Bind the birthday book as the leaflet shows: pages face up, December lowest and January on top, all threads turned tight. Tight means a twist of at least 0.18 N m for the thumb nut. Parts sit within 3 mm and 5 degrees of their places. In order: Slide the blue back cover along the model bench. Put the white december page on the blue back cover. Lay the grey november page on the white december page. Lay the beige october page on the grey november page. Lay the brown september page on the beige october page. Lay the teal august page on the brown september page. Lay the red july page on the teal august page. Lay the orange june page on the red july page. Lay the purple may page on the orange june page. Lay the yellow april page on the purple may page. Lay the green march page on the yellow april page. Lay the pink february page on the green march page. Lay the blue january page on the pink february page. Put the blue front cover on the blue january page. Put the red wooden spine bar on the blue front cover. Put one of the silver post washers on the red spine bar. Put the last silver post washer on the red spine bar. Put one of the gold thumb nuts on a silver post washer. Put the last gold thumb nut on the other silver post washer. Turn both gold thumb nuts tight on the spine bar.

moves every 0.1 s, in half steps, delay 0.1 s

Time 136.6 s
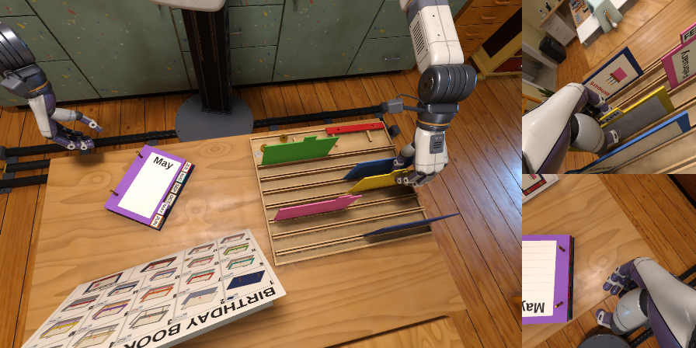C566 R403638333560579510441553439031t515524624i521570625m504570625r487571621l473573609e331599404 L598631312500600500481500598014t515468625i521439626m504439625r488438622l472436609e592573418

Lt504479493i499511496m500511495
Lt504477489i499511495m500510494
Lt504476487r500501500
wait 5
L500486500
L500468500
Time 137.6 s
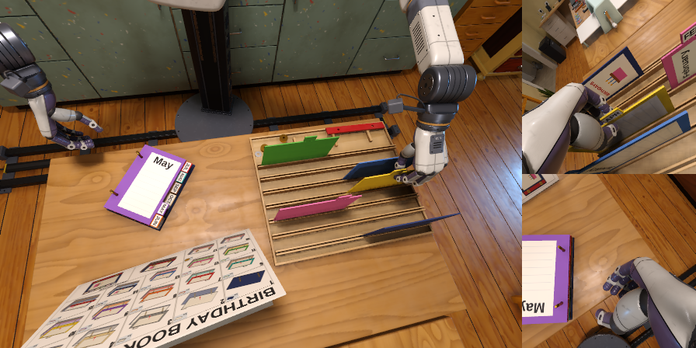C566 R403638333560579510441553439031t515524624i521570625m504570625r487571621l473573609e331599404 L598631312500600500481500598000t517457622i522445623m504445622r488443622l472440609e592573418

L500436500
L500410500
L500384500
L496372498
Re500500500 L482370498502498500500e494484476
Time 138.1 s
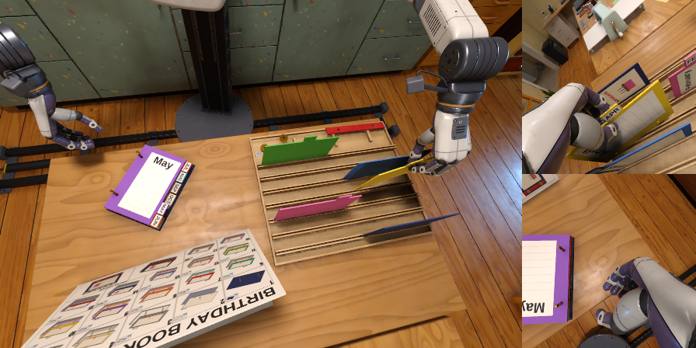C566 R403638333560579510441553439031t515524624i521570625m504570625r487571621l473573609e331599404 L598613312500600500481500598000t517457622i522444624m504446622r488443622l472440609e592571418

L460384498502496500500
L421418497504492500500
L389458496508484501500
L371486493510478503500
L369498492512474505500
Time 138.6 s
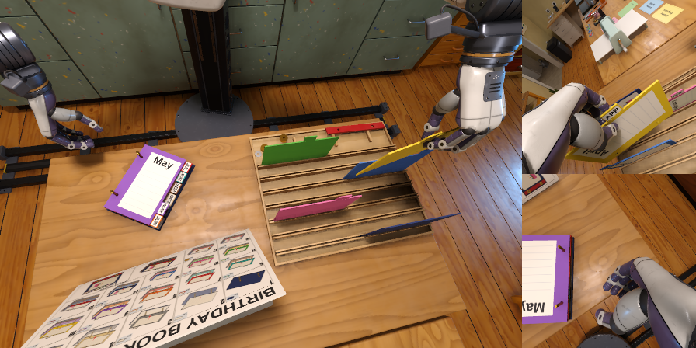C566 R403638334560579510441553439031t515524624i521570625m504570625r487571621l473573609e331599404 L584589311499600503475497597000t518457622i522444624m504446622r488443622l472440609e590568410

L369506494517472507500e468492431
L371508493517472509500e461488425
L371510493517472511500
L371514493519474512500
L373516493520474516500
